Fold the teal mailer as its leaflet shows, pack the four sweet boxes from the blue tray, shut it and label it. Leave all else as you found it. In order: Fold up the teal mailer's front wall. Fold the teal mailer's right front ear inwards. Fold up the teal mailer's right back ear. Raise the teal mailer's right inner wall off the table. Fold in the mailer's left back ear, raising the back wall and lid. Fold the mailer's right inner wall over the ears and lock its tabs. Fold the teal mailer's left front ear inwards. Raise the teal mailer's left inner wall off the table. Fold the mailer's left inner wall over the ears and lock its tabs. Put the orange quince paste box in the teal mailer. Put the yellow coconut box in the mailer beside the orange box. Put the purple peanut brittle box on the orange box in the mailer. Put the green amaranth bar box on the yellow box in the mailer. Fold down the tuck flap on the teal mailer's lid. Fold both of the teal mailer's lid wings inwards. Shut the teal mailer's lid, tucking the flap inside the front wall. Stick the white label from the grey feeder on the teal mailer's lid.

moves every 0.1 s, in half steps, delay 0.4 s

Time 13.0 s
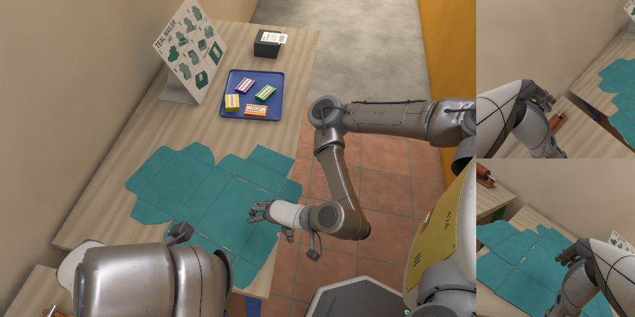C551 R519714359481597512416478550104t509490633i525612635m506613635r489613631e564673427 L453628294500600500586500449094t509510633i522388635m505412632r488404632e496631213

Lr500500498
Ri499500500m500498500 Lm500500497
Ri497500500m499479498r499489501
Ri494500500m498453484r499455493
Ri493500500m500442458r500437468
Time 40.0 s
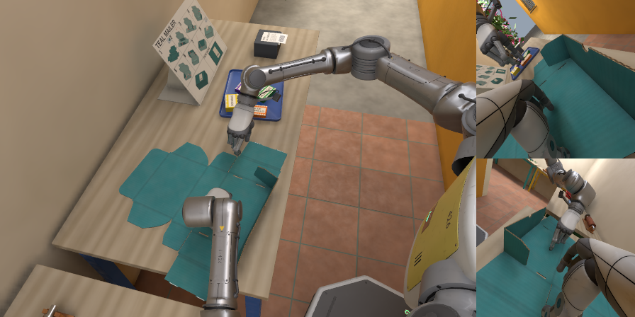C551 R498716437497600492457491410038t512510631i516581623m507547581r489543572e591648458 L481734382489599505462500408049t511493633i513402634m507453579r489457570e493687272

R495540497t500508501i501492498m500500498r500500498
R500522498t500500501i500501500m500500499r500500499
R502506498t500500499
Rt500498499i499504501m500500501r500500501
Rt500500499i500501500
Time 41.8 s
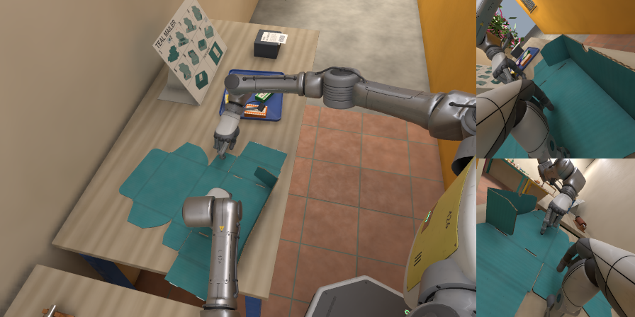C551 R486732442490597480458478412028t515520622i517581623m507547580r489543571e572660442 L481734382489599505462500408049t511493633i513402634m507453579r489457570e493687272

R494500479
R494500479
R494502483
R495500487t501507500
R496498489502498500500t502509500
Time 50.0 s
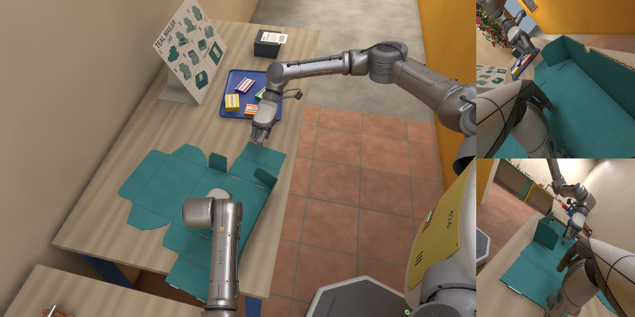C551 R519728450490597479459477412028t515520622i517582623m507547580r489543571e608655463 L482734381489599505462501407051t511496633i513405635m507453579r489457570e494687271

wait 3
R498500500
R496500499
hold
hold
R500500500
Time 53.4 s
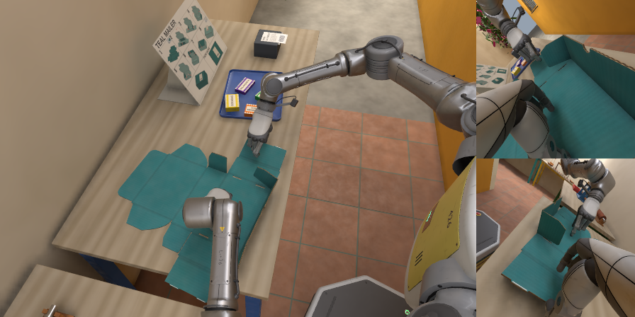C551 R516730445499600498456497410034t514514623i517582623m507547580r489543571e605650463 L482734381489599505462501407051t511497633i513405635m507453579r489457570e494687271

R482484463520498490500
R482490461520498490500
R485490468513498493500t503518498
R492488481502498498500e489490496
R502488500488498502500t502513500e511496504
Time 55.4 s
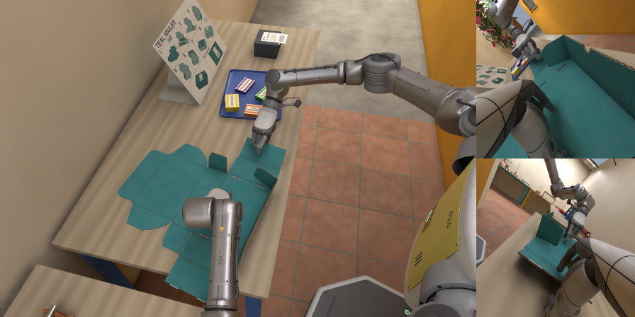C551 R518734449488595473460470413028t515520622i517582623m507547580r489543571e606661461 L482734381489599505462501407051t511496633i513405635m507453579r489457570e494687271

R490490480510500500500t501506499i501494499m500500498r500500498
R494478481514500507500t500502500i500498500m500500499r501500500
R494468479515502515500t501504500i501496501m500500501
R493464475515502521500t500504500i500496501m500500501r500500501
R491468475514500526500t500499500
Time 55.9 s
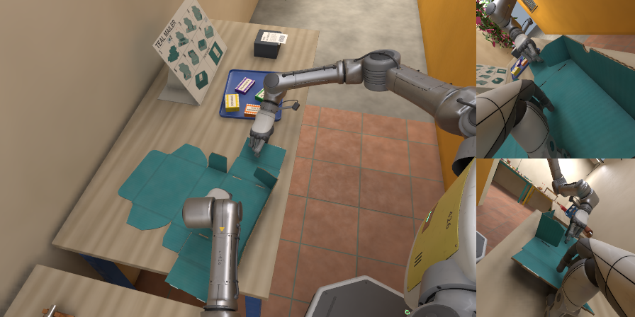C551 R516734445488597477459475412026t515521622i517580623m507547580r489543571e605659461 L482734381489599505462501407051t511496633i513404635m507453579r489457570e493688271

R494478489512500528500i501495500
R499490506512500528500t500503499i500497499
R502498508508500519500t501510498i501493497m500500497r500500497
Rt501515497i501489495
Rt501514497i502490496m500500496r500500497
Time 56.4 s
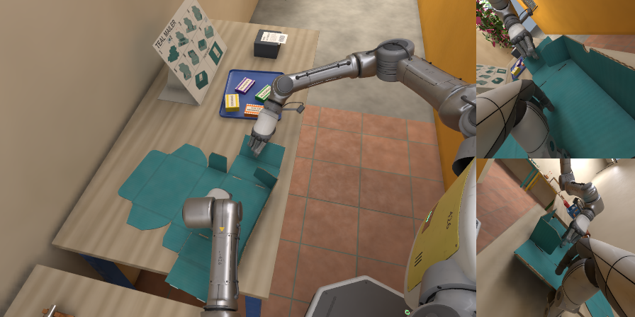C551 R513726440471595491463480409020t515524622i517574624m507547580r489543571e614653465 L482734381489599505462501407051t511496633i513404635m507453579r489457570e493688271

Rt500511498i501492498m500500497r500500497
Rt500508498i501494499m500500497r500500497
Rt500507498i501495499m500500497r500500497
Rt500509498i501493499m500500497r500501497
Rt500507499i501495500m500500497r500501497
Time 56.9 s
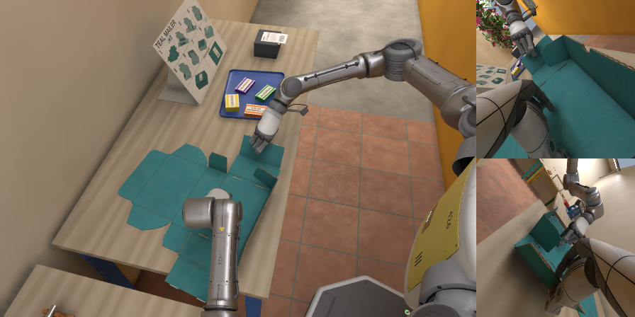C551 R513725442461592495465480408002t518537620i520562619m507547576r489543568e620653466 L482734381489599505462501407051t511496633i513405635m507453579r489457570e493687271

Rt500507499m500500497r500501497
Rt500509498i501493498m500500497r500501497
Rt501510497i501492496m500501498
Rt501510497i501491496m500501498r500501499
Rt501511496i502490495m500502499r500502499
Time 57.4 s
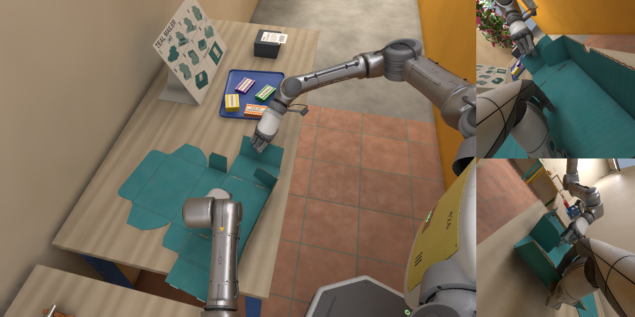C551 R513725441461592495465480409000t518541620i520558621m507547571r489544563e620654466 L482734381489599505462501407051t511496633i513405635m507453579r489457570e493687271

Rt501511496i502489495
Rt501512495i502488494
Rt501512495
R500502500t501512495
R500504502
R501502504502498500500i494486491e492496500
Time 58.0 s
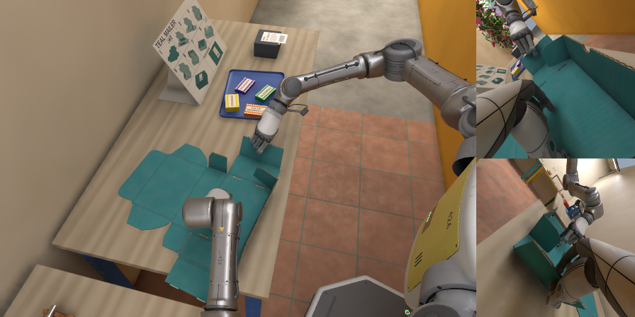C551 R513725441461592495465480409000t518542621i522558622m507549568r489547560e620654466 L482734381489599505462501407051t511496633i513405635m507453579r489457570e493687271

hold
hold
Ri501489494
hold
R498494498
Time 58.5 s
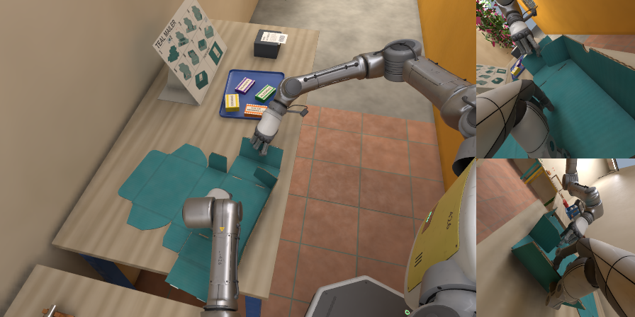C551 R513726441461592495465480409000t518541622i526558623m507549568r489547560e619654466 L482734381489599505462501407051t511496633i513404635m507453579r489457570e494687272

R497482495
R493468487504502499500
R490458480509504496500t503513495i502488494
R486454470515506493500
R481450459522508489500
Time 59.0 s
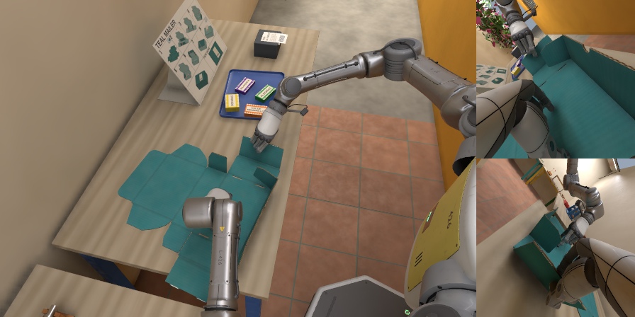C551 R513725441461592495465480408000t518542622i520557622m507549568r489547560e619652466 L482734381489599505462501407051t511496633i513404635m507453579r489457570e494687272

R477450448526510486500t503513494i497486491e453426500
R473454438530510486500
R469464431530510486500
R466474427530512486500t504513494i501488492
R468484435526510488500t504513494i502489493
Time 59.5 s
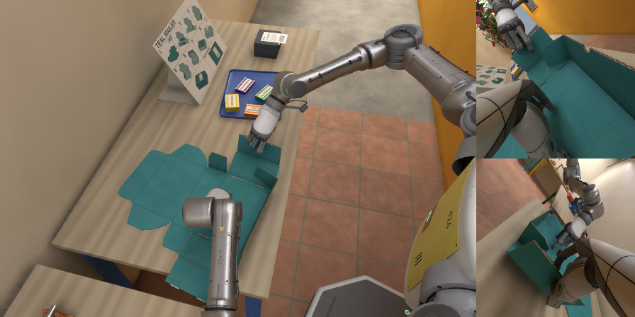C551 R510715435466594507460492409000t518542622i527557623m507549568r489547560e616641467 L482734381489599505462501407051t511496633i513404635m507453579r489457570e494687271

R475490450521508492500t504513494
R486496474t502507498i501494497
R500500502498500502500t500500501i501500500
R514502530487496507500t500499500
R526506554477490509500i500501500
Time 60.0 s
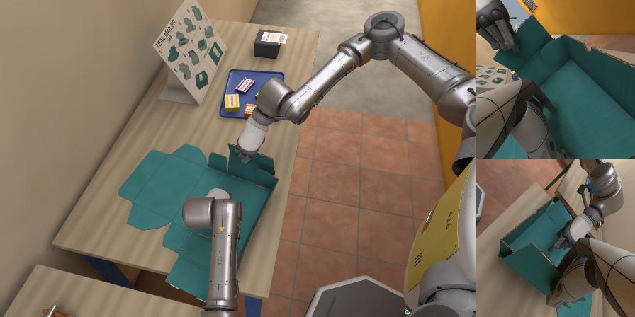C551 R502706419480592534452521415000t518542622i520556622m507549568r489547560e597632463 L482734381489599505462501407051t511496633i513404635m507453579r489457570e493688272

R530510565474488512500t500501499i500499499
R530514563472490512500
R523508552478492511500t500498499i500502499
R518498539485494507500t499493500i499509500m500499503r500499503
R511476524491496504500t498488499i497514500m500499506r500497506
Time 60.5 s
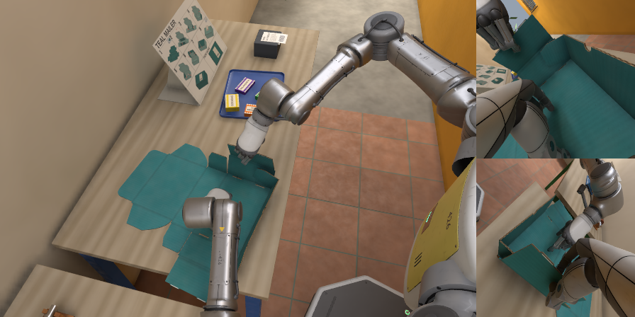C551 R504706422477593530453517413000t518540622i520557623m507549568r489547560e601632464 L482734381489599505462501407051t511495633i513404635m507453579r489457570e493688272

R501450504t498488500i497514501m500500506r500497507e507474503
R494448493t498489500i498512501m500500507r500498507
R496474493t499490501i499510501m500499506r500499505
Ri499508500m500499505
Rr500500502
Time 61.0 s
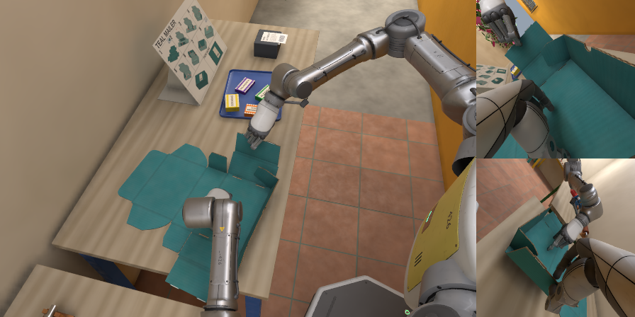C551 R509704434467594511459496409011t517531622i518568622m507548572r489545564e615631468 L482734381489599505462501407051t511496633i513404635m507453579r489457570e494687271

hold
R492500483499502496500t500498500i500502501
R480502453498506490500t499495503i500505504
R470504427495510485500t498491507i500507507 L500516490t501487499i503510501
R463504410494512483500t497487510i500508509e426498481 L495490485t502475498i504522500m500500497r500499498e500502500
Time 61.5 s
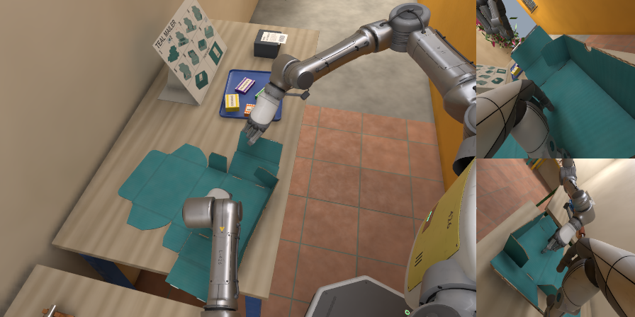C551 R509699433467594511459496409029t515520622i517582623m507547580r489543571e615629468 L482734381489599505462501407051t511496633i513404635m507453579r489457570e494687272

R462510404494512483500i500506508e419502474 L477466470t503464494i506536496r500500497e488482482
R465520403492510483500t499495504i500506505e416510471 L454452446t502470493i504532494m500500497r500500497
R474540415493510485500e426528468 L433454434504502497500t500482494i502517495m500500497r500500497
R482550442496506491500t500502500i500502500 L438472446505502493500t495527502i497472501m500500505r500500505
R494532479t500500501 L468490476t495529500i497471498
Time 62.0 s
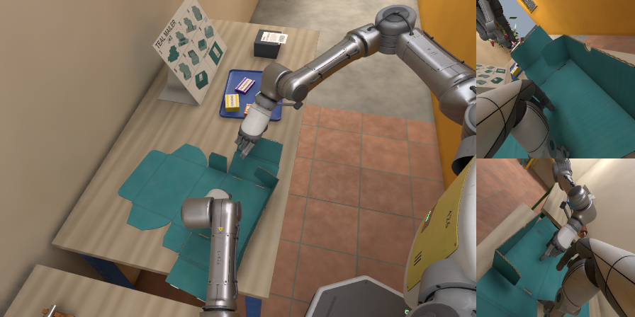C551 R503700419478597510453498412042t512510630i516590631m507547580r489543571e604629465 L481733380490599504462500408036t513484633i515412635m507453578r489456569e494688271

Rt500499500 L493498495t497520496i498481494r500500505
Rt500499500 Lt500504494i500497494
Lt501498495i500503495
Li500503497
R502498498 L502498498t500498498
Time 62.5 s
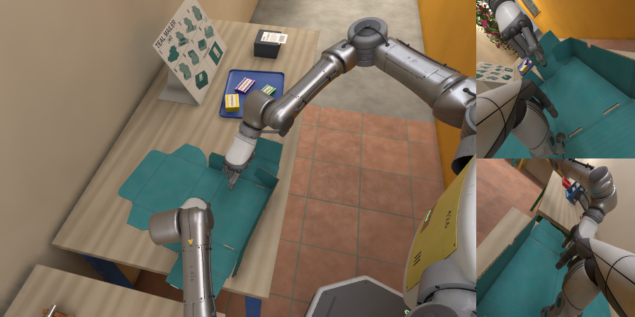C551 R497709401490599506447500415049t511507634i516596635m507547580r489543571e588634459 L468725368493600506461503408027t514479630i517418632m507453579r489457570e490679261

Lt500497502i501503500
R501508494 L492498493502500500500t500488501i502513497m500500497r500500497
R499524484500502498500 L474496483504502497500t500500499i500499500m500500499r500500499
R498548482499504496500 L449494470508502490500t500502498m500500501r500500501
R498568490 L420494461515504483500m500500502r500500502
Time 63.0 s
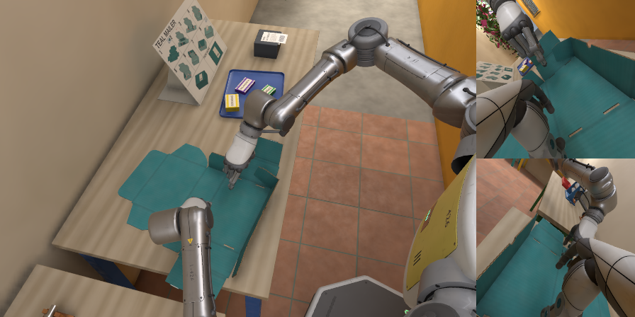C551 R497709402489599506447500415050t511506634i516596635m507547580r489543571e589634459 L468725368493600506461503408030t514482622i516418623m507453580r489456572e489679261

R501576496 L417502462519506482500m500500501r500500501
R502568498 L431514472515504485500
R504554499 L455528481510502490500
R504540499e490520490 L484536491503502495500
R502530500e492516491 L500532498
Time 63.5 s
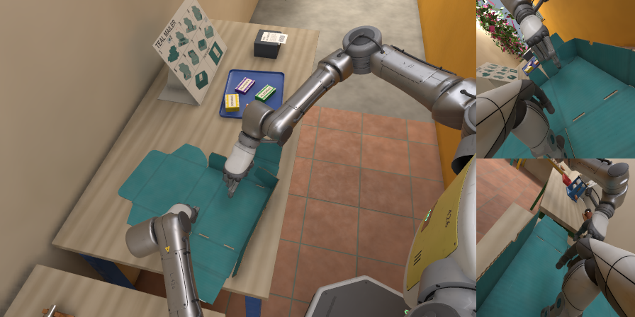C551 R496719399492599506445500416050t511506634i516596635m507547580r489543571e586640457 L457724362501599512460512409027t515479622i517419623m507453580r489456571e488677260

R502522500e494518493
R504520499e494516493
R504524501
R504528501 L500502500
R504532501
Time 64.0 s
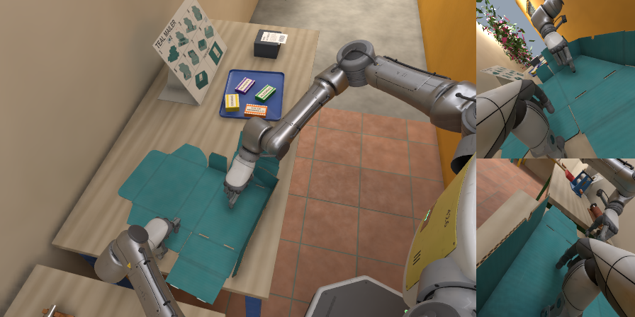C551 R496733399491599506445500416050t511506634i516596635m507547580r489543571e584648455 L446731359510597521459523412028t515480622i517418623m507453580r489456572e488678265

R505534503i501502501
Ri501503501
Rt500502501i501504501
hold
Rt500502501
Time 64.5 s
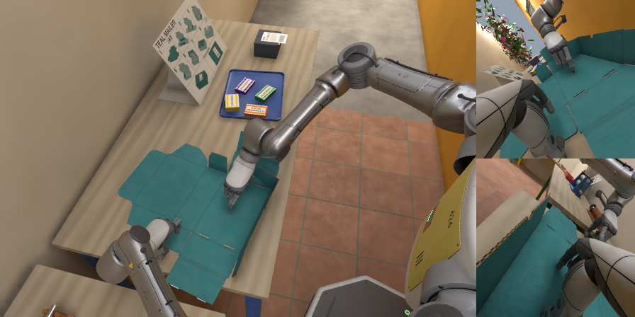C551 R496734398490599505446499416050t511504634i516594635m507547580r489543571e584650454 L447731358509597520459522412028t515480622i517418623m507453580r489456572e488678266

R505536503t500502500i501505500
hold
Rt500503500i501506500 L496502503
hold
Ri501506500
hold
Ri501507500
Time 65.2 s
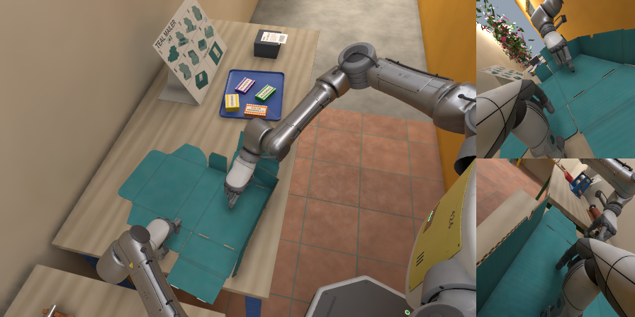C551 R496734399489599505445499416050t511505634i516594635m507547580r489543571e584650454 L447731358509597520459522412028t515480622i517418623m507453580r489456572e488678266

L498502502
L501514504
Rt500503501i501507500 L504526507
Ri501508500 L504524509
L504514511
L505506515
Rt500501500i501504500 L506502519
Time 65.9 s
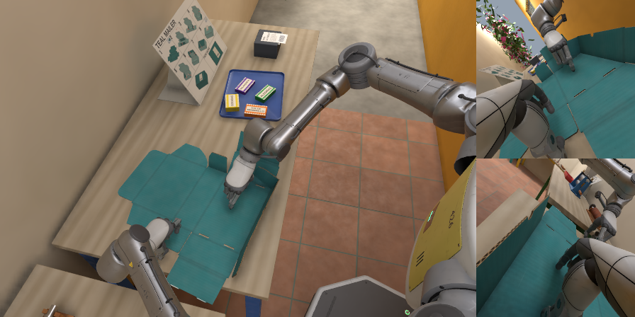C551 R496734399489599505445498416050t511505634i516595635m507547580r489543571e584650454 L447733359509597520459522412028t515480622i517418623m507453580r489456572e489678267

Rt500506500i500495500m500500499r500500499 L506502517t500498501
Rt500513500i501488500m500500496r500500497 L503502514t501495501
Rt501518500i501485500 L502502512500500500500t501493501
Rt501514500i501490500m500500497r500500497 L502500512498500500500t501492500
Rt500511500i501493500m500500497r500500497 L502496512496502503500t502490500
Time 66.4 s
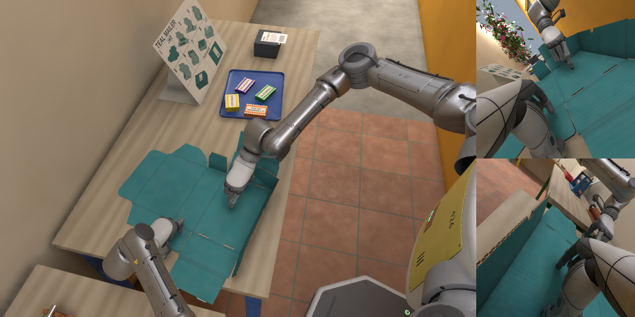C551 R496734399489599505445499416050t511505634i516594636m507547580r489543571e584650454 L448736362509598520459522411033t514485622i517418623m507453580r489456572e489680270

Rt500509500i501496500m500500497r500500497 L502492512495502503500t502489499
Rt500508501i501498501m500500497r500500497 L504486511491502504500t502487499
Rt500507501i501499501m500500497r500501498 L507482513487502507500t503486498
Rt500506500i501500501m500500499 L508480517483500508500t503485498
Rm500500502r500501501 L508482519483500508500t503484498
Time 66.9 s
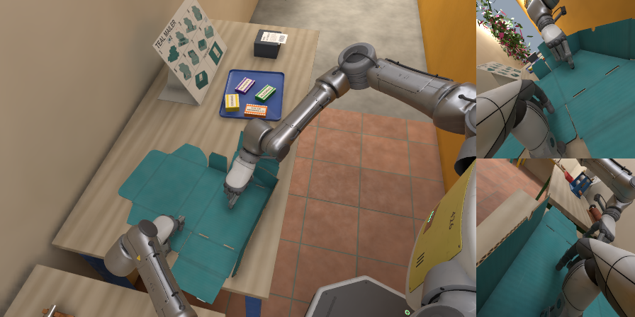C551 R496734398489599505446499416050t511504634i515592635m507547575r489544567e584650454 L448735363508598517459519411035t513487623i517418623m507453580r489456572e489679270

Rr500500502 L508488517t503483497
Rt500505501i501500501m500500503r500500502 L507496513498502500500t503482497
Ri501501501m500500502r500500502 L506500509500502500500
Rt500504501m500500502r500500502 Lt504481496
Rm500500502 Lt504480496
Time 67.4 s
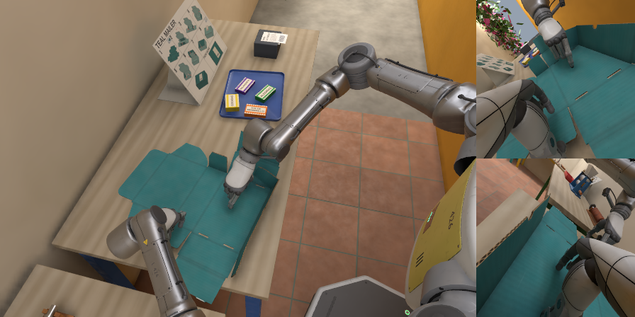C551 R496734398489599505445498416051t511504633i515593635m507547572r489544564e584650454 L449731364502600504459504409034t514486623i517418623m507453580r489456572e487675272

Rt500505500 L507502513500502500500t504480495
Ri501500500 L508494521493502504500t504479496
Rt500506500m500500499 L510486529483502506500t504480496
Rt500505500i501501500 L513484534479502508500
L518484535480502510500
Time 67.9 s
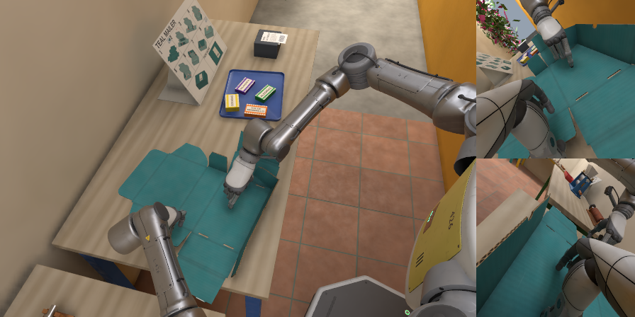C551 R496734398489599505445498416050t511504634i515593635m507547576r489544568e584650454 L449730364501600502458502409033t514485623i517418623m507453580r489456572e486674272

Ri501502501m500500501 L518488537479502508500
Rt500504501r500499501 L518492535479502508500t503482497
L513492524491502504500
Rm500500501 L506490509503502495500t503484498
Rm500500501r500500501 L498488490518500488500t502487499
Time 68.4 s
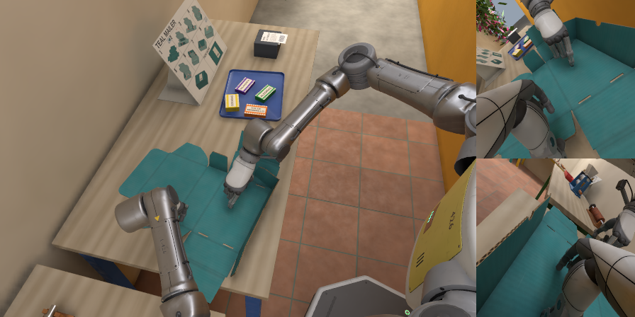C551 R496734398489599505445499416051t511503633i515593634m507547576r489544568e584650454 L450726367493599488458486410031t514483621i517418623m507453580r489456572e484669279

L491488475528500486500t501493500
Rm500500501 L482502461532500485500t500502502
L476522454531500483500t498511503e509524445
L479538457531500483500t498512502
L483546467530500486500
